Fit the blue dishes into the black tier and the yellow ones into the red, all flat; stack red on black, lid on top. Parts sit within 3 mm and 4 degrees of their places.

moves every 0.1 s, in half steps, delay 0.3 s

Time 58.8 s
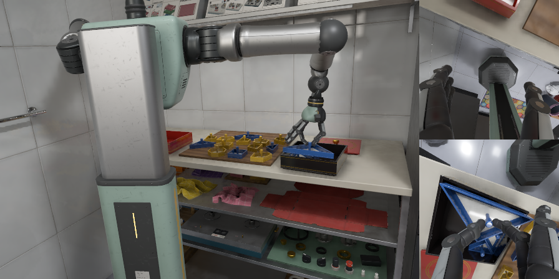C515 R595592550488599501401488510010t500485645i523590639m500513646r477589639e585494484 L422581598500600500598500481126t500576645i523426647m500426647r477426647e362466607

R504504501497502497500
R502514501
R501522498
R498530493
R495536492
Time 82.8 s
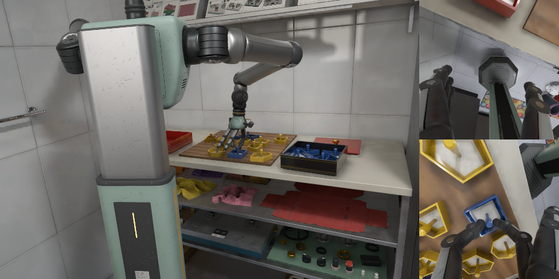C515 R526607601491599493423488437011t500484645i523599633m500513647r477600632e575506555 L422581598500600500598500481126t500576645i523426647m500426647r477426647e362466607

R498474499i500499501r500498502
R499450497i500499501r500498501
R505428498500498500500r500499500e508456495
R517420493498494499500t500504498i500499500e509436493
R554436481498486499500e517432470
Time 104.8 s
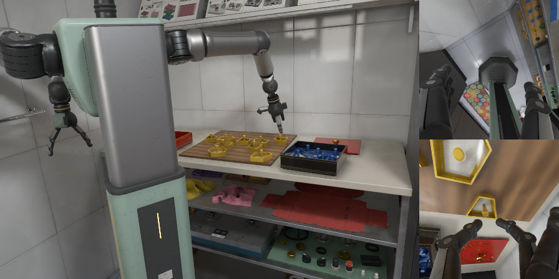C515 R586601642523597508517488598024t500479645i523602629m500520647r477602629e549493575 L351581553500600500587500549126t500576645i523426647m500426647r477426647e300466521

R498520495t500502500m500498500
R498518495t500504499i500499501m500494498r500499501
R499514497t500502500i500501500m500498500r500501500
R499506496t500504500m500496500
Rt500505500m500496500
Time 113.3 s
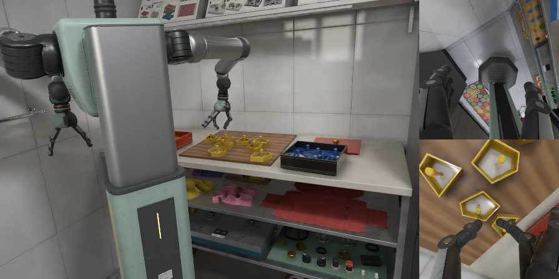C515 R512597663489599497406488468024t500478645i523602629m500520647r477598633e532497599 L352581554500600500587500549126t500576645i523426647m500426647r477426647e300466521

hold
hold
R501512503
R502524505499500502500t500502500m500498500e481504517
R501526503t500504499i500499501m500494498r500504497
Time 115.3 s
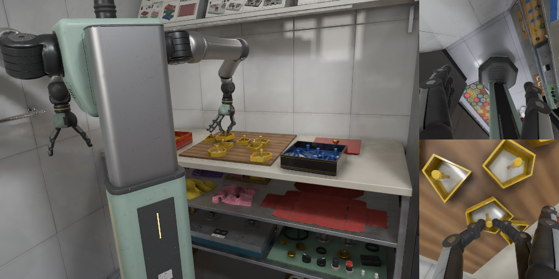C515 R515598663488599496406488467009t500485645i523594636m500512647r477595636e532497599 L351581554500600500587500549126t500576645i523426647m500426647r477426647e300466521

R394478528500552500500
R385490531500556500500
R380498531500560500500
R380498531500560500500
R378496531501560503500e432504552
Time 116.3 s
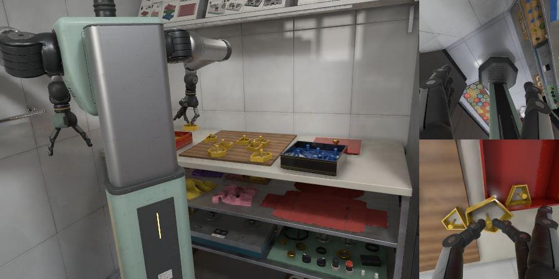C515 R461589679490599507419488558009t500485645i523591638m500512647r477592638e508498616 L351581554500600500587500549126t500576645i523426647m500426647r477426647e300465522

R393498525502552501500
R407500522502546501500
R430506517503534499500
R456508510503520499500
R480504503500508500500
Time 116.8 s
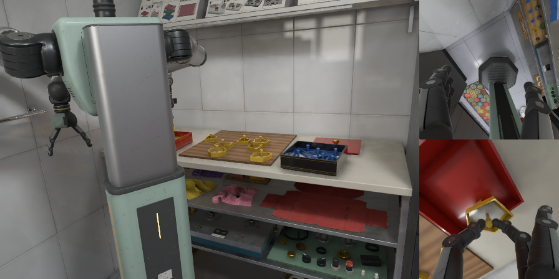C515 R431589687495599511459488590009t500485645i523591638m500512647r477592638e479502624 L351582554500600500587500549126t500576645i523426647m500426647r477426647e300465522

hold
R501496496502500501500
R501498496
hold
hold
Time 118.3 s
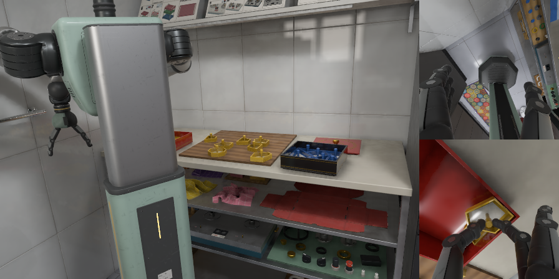C515 R424601690497599511468489594009t500485645i523591638m500512647r477592638e465508623 L351581554500600500587500549126t500576645i523426647m500426647r477426647e300465522

R503510499
hold
hold
hold
hold
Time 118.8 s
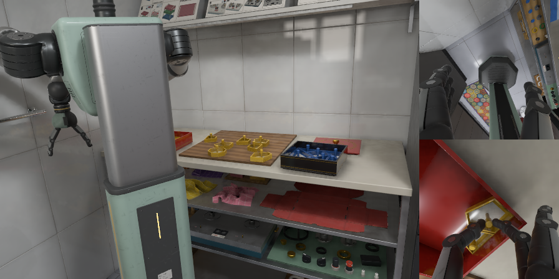C515 R424607691497599511468489594009t500485645i523591638m500512647r477592638e462511623 L351581554500600500587500549126t500576645i523426647m500426647r477426647e300465522

hold
R502496494
hold
hold
hold
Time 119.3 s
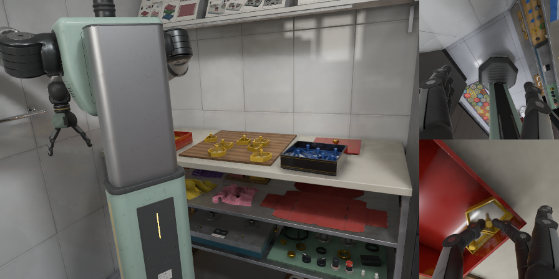C515 R424606691497599511468488594009t500485645i523591638m500512647r477592638e462511623 L351581554500600500587500549126t500576645i523426647m500426647r477426647e300465522

R499496496501502498500
hold
hold
R501500496t500504499i500503498m500495499r500502498
Rt500501500i500501499m500498500r500501499
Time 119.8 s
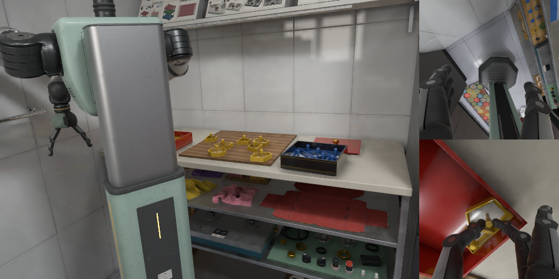C515 R424606691497599511469489594009t500485645i523591638m500512647r477592638e462511623 L351581554500600500587500549126t500576645i523426647m500426647r477426647e300465522

Rt500499500i500499500m500500499r500501500
R499496496i500499501m500500499
R499492496t500499500m500501500
R499474496t500499500m500501500e502482505
R504454495t500497500m500503500r500499501
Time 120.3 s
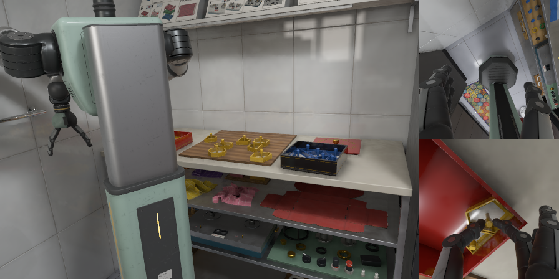C515 R425607691498599511469489594012t500484646i523591638m500514647r477590639e462511623 L351581553500600500587500549126t500576645i523426647m500426647r477426647e300465522

R529446489501502498500t500494500i500504497m500506500r500503498
R556450480499506496500i500507494r500507494
R586468474500508494500i500507494r500506495
R605486470501510492500t500499499i500507494r500508494
R616496467502510490500i500506495r500508493
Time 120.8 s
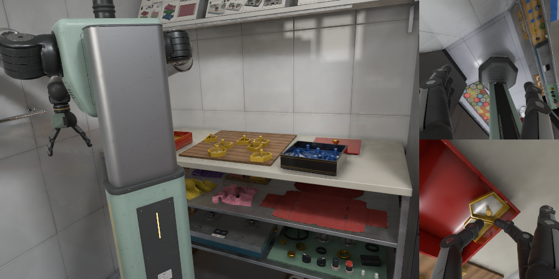C515 R428598690499599512470488595020t500480646i523593637m500518647r477593637e468506624 L351581553500600500587500549126t500576645i523426647m500426647r477426647e300466522

R617498466502510490500
R617498464502510490500r500504496
R619496464502512490500r500504496
R614496467503512491500
R609500469503510491500r500507494
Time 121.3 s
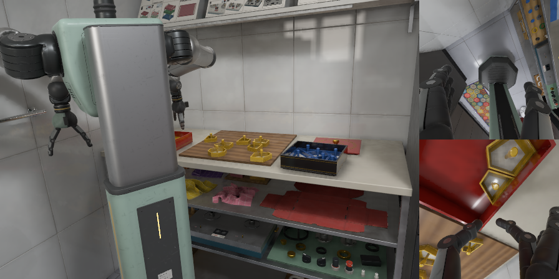C515 R458595682508599513478489597024t500479645i523602630m500520647r477598633e495504621 L351581554500600500587500549126t500576645i523426647m500426647r477426647e300466522

R598506471502508490500e551492470
R583512475501508492500r500504496e539492476
R555520482r500501499
R534526489501502498500
R513516494r500503498
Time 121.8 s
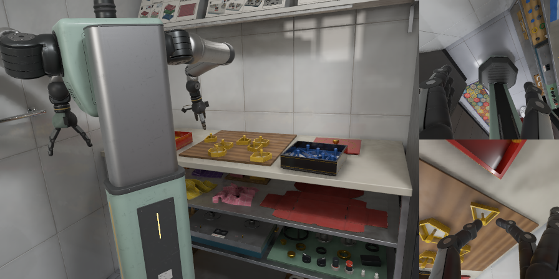C515 R488596674518597514486488598024t500479645i523602629m500520647r477603629e516501611 L352581553500600500587500549126t500576645i523426647m500426647r477426647e300466522

R503504497
Rr500501499
hold
hold
hold
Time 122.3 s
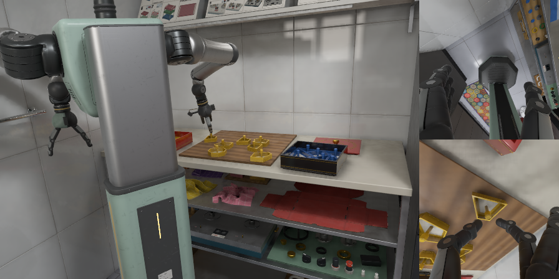C515 R495601673519597514487488598024t500479645i523602629m500520647r477603629e520502608 L351581554500600500587500549126t500576645i523426647m500426647r477426647e300466521

hold
R498498499
hold
hold
R499496497
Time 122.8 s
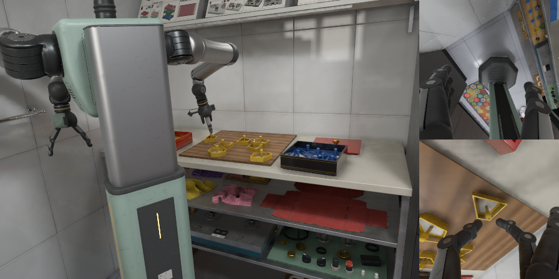C515 R495601673519597514488488598024t500479645i523602629m500520647r477603629e520502608 L351581554500600500587500549126t500576645i523426647m500426647r477426647e300466522

hold
R499504497
R501518498
R503526499m500497499
R503524499t500503499i500497502m500493498r500497502
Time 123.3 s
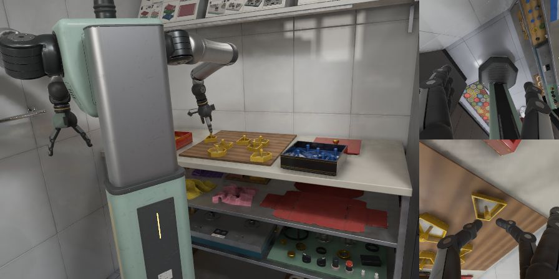C515 R495601673519597514488488598024t500479645i523602629m500520647r477603629e520502609 L351581554500600500587500549126t500576645i523426647m500426647r477426647e300466522

R501516496t500501500i500501500m500498500r500500499
R499506496t500504500m500497500r500501499
Rm500497501
Rt500504500m500496500
Rt500504500m500495500
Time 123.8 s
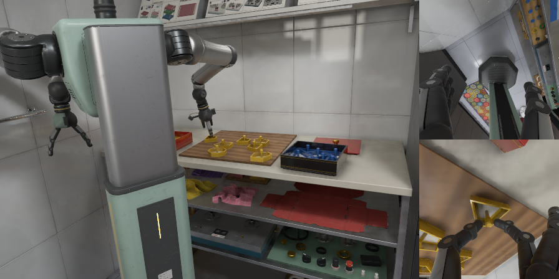C515 R495607673519597514488488598018t500480644i523602630m500516646r477602629e519504609 L351581554500600500587500549126t500576645i523426647m500426647r477426647e300466522

Rt500504501m500495500
Rt500501501m500499500
Rt500502499i500499501m500495498r500498502
Rt500503498i500495504m500494497r500494505
Rt500505498i500494505m500492497r500494505
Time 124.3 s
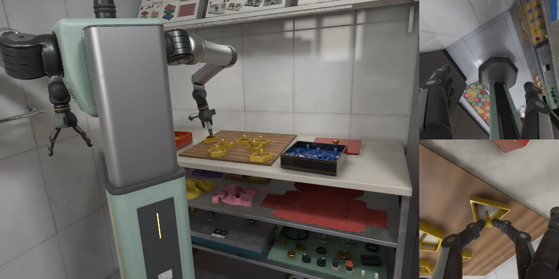C515 R495607673519597514487488598011t500484645i523602629m500513647r477603629e519504609 L351581554500600500587500549126t500576645i523426647m500426647r477426647e300466522

R499484497i500494505r500494505
R499460497i500494504r500494505
R494436498500496500500i500494504r500494504
R489418496500492500500i500494504r500496502
R462426488500478500500
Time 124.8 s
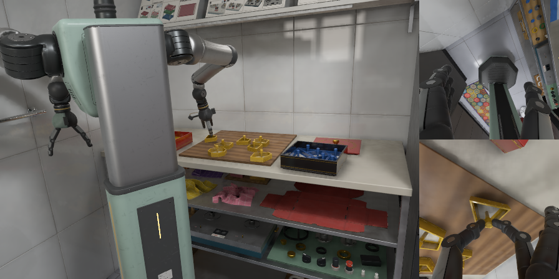C515 R495605673519597514487488598010t500484645i523596634m500512647r477596634e519504609 L351581554500600500587500549126t500576645i523426647m500426647r477426647e300466522

R422452476500456500500r500498501
R390476469500442500500e479494516
R374490465500434500500e468498523
R372496465500432500500e461504526
R371498462498432499500e453508530
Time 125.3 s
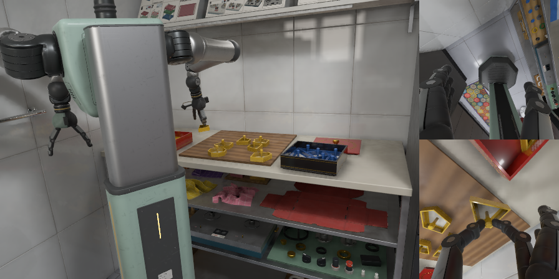C515 R479589669514597520458488590010t500484645i523589639m500512647r477590638e521499608 L352581553500600500587500549126t500576645i523426647m500426647r477426647e300466522

R373498463500434500500e446506532
R371498462500432500500e442506532
R379498465499436502500e440504530
R388500468499442502500e442508526
R408502473500452500500e448508521
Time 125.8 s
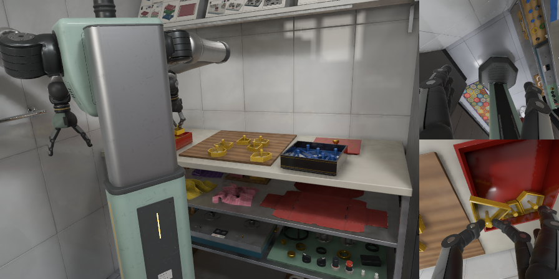C515 R448589660502597524415488552010t500484645i523589639m500512647r477589639e511499614 L351581554500600500587500549126t500576645i523426647m500426647r477426647e300466522

R435508479500466500500
R462508486499482502500
R486502493
R499498497
hold
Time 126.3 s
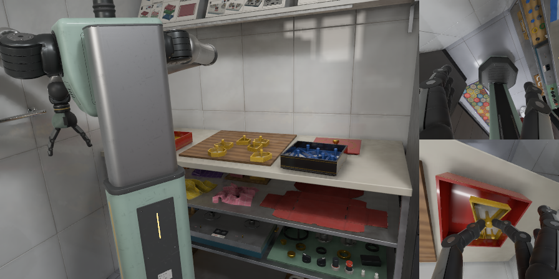C515 R422591653491597522401489509010t500484645i523589639m500512647r477589639e497502620 L351582554500600500587500549126t500576645i523426647m500426647r477426647e300466522

hold
hold
R501502498498502499500
R503508499496504499500
R503518499
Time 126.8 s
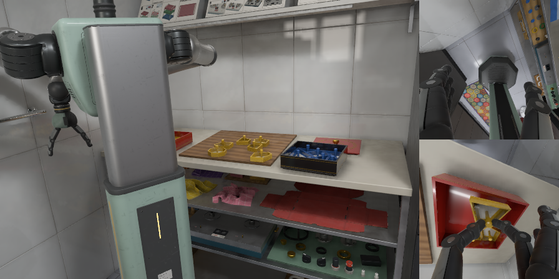C515 R422591653491597522401488509010t500484645i523589639m500512647r477589639e496502620 L351581554500600500587500549126t500576645i523426647m500426647r477426647e300466522

R501528498
R498534493
R497536490
R498536493
R499534496
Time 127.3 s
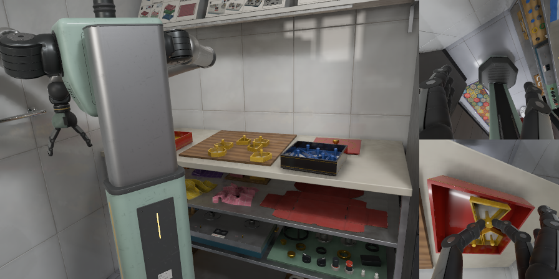C515 R422596654492598520401489511010t500484645i523589639m500512647r477589639e495504621 L351581554500600500587500549126t500576645i523426647m500426647r477426647e300466522

R499528497
R501522496
R499510496
hold
hold
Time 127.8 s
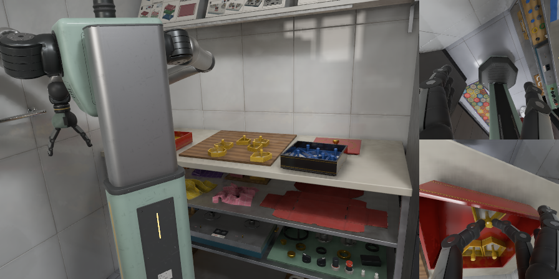C515 R422606653492598520401489511010t500484645i523589639m500512647r477589639e494508620 L351581554500600500587500549126t500576645i523426647m500426647r477426647e300466522

R501498498
hold
R501498498501502498500
R499500497t500503499m500495499
Rt500501500m500498500
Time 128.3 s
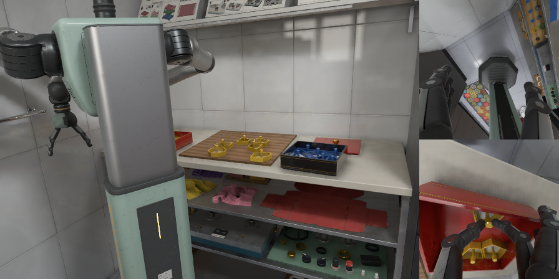C515 R422607653492598520401489511010t500484645i523589639m500512647r477589639e494509620 L351581553500600500587500549126t500576645i523426647m500426647r477426647e300466522

R501500498t500499500m500500499
R501498498m500501500
R501492498t500499500
R501472498t500499500m500501500
R505454498t500497500m500503500
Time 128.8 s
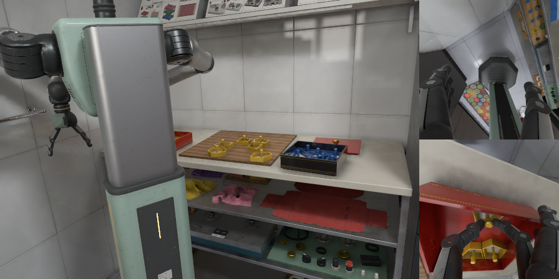C515 R422607653492598521401490512012t500484645i523589639m500513647r477589639e493509620 L351581553500600500587500549126t500576645i523426647m500426647r477426647e300466522

R529446491498494499500t500495500i500504497m500507500r500504497e531466496
R559450485496490501500i500509494r500509494
R590468481494486500500i500509494r500510493
R613486477492482497500i500508494
R623496476491480497500i500505496r500505496
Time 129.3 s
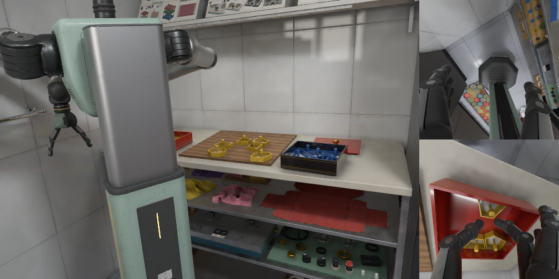C515 R426598652492598520401490509020t500480645i523591638m500518647r477591637e497505620 L351582554500600500587500549126t500576645i523426647m500426647r477426647e300466522

R626496475490480498500
R624496475492482499500i500502498
R624498475492482499500r500501499
R624498475492480499500r500501499
R627498473492480499500
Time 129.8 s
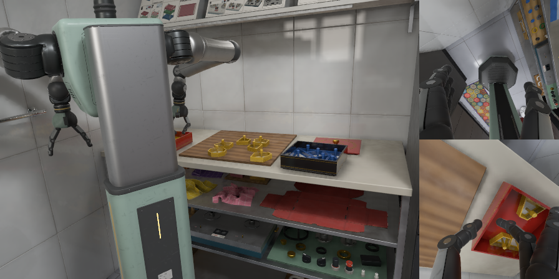C515 R458595646490599510401491493025t500478645i523602630m500521647r477601630e522499607 L352581554500600500587500549126t500576645i523426647m500426647r477426647e300466522

R622498474492482499500
R617500476491482501500
R606506479493482502500
R590512481496486501500
R565520485496492499500
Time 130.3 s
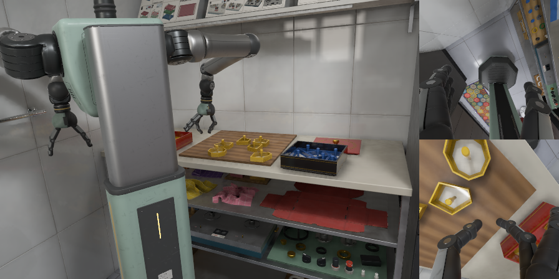C515 R495595639489599500404489474025t500478645i523602629m500521647r477602629e543494585 L351581553500600500587500549126t500576645i523426647m500426647r477426647e300466522

R536524489498496499500
R515516495
R503504497
hold
hold
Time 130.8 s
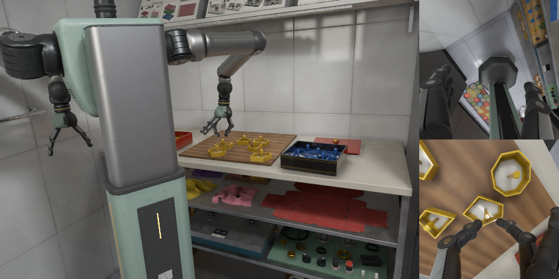C515 R510600636488599496406488467025t500478645i523602629m500521647r477602629e546492581 L351581554500600500587500549126t500576645i523426647m500426647r477426647e300466522

R499512497
R496528499t500502500m500497500
R496530499t500504499i500499501m500493498r500498501
R499524497t500502500i500501500m500497500r500501500
R499512497t500504500m500496500
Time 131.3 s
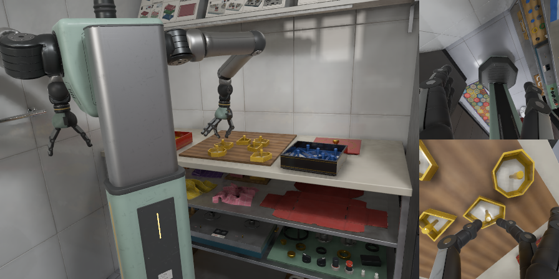C515 R510603636489599496406488467025t500478645i523602629m500521647r477602629e545492581 L351581553500600500587500549126t500576645i523426647m500426647r477426647e300466522

Rt500505500m500496500
Rt500505500m500494500
Rt500505500m500495500
Rt500501500m500499500
Rt500504498i500499500m500495497r500497502
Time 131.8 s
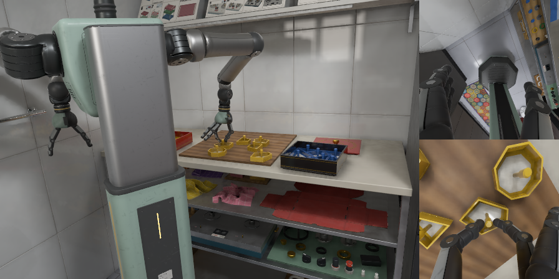C515 R510607636489599496406488467012t500484645i523602630m500513647r477603629e544494583 L351581553500600500587500549126t500576645i523426647m500426647r477426647e300466522

Ri500497502m500494497r500495505
R499494497t500505498i500496503m500493497r500495505
R501474498i500498501m500493498r500494505
R501450498r500496503
R496430499i500502498r500497502e511494481
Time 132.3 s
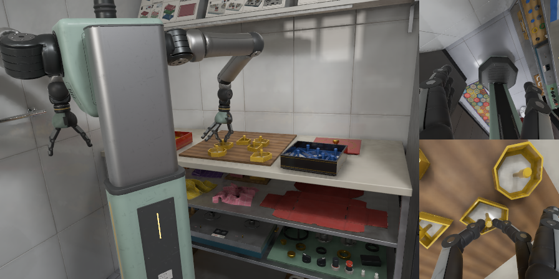C515 R510607636489599496406488467010t500485645i523596635m500512646r477600631e544494583 L351581554500600500587500549126t500576645i523426647m500426647r477426647e300466522

R488420504r500496503e506502489
R456436527
R425462549i500504497r500496503
R403484563
R394494570
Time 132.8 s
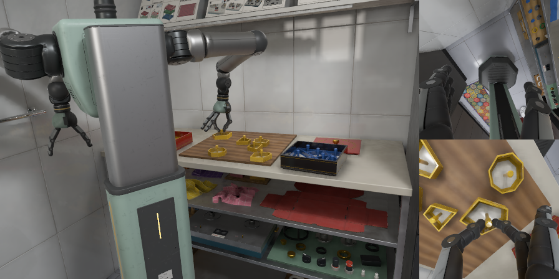C515 R508592637488599497406488468010t500485645i523591639m500512647r477593637e546492579 L352581553500600500587500549126t500576645i523426647m500426647r477426647e300466521

R392498569
R392498569
R395496566
R396498564503500499500e401506573
R401500562e398496563
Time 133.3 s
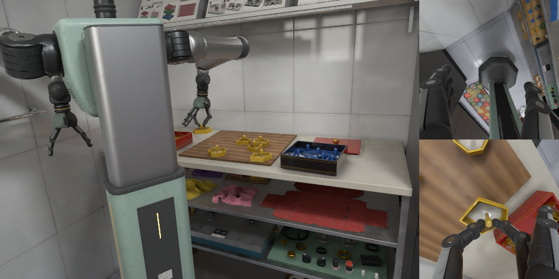C515 R480589656489599496406488467010t500485645i523592638m500512647r477591639e531496599 L351582554500600500587500549126t500576645i523426647m500426647r477426647e300466522

R414500556e402490554
R436502541e421492537
R459504526e442496526
R481504510
R496500501
